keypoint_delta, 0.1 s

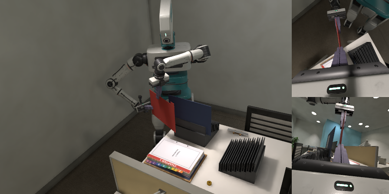R -56 967 1522, 46 -42 -78, -86 0 -51, 0. L -4 831 1434, -11 98 18, 86 0 51, 0. Base. Camera 1891, -5 50 87, 99 11 0

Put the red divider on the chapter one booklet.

R500499500496500498504500502 L500500500516500510484500490 B500500500
